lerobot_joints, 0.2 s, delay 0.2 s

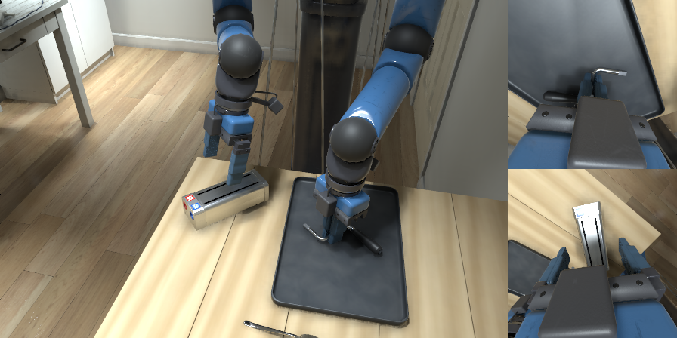R joints -23 1 106 -12 -101 61, 447 -113 118, 17 -15 -97, -67 -74 0, 94. L joints -12 6 82 2 -86 -27, 472 124 17, 3 -4 -100, -63 -78 1, 8. Torso joints 776. Camera 1066 157 648, -74 -24 -63, -30 95 -1
{"right_j1.pos": -22.5, "right_j2.pos": 0.8, "right_j3.pos": 106.2, "right_j4.pos": -12.0, "right_j5.pos": -101.2, "right_j6.pos": 61.5, "right_grip.pos": 100, "left_j1.pos": -12.0, "left_j2.pos": 6.3, "left_j3.pos": 82.4, "left_j4.pos": 2.0, "left_j5.pos": -86.4, "left_j6.pos": -26.8, "left_grip.pos": 9, "t1.pos": 775.9}

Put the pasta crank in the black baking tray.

{"right_j1.pos": -22.6, "right_j2.pos": 1.0, "right_j3.pos": 106.0, "right_j4.pos": -12.0, "right_j5.pos": -101.3, "right_j6.pos": 61.5, "right_grip.pos": 100, "left_j1.pos": -12.0, "left_j2.pos": 6.3, "left_j3.pos": 82.4, "left_j4.pos": 2.0, "left_j5.pos": -86.3, "left_j6.pos": -26.8, "left_grip.pos": 30, "t1.pos": 775.8}
